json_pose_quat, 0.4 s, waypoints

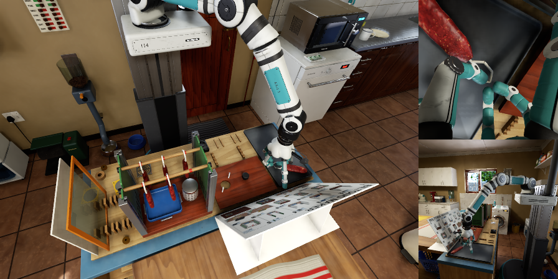R 592 365 28, 5 -3 -100, -53 -85 0, 14, tips 0 -15 133, 113 -36 129, 9 12 133, -9 12 133, -113 -37 129. Base. Camera 940 -98 757, -60 25 -76, 35 94 4
{"arm": {"position": [0.592, 0.365, 0.028], "rotation": [0.009, 0.961, -0.276, 0.030], "gripper": 0.014, "thumb": [0.000, -0.015, 0.133], "index": [0.113, -0.036, 0.129], "middle": [0.009, 0.012, 0.133], "ring": [-0.009, 0.012, 0.133], "little": [-0.113, -0.037, 0.129]}, "base": [0.000, 0.000, 0.000]}

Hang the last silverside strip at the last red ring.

{"arm": {"position": [0.591, 0.364, 0.019], "rotation": [0.005, 0.961, -0.276, 0.020], "index": [0.112, -0.036, 0.130]}}
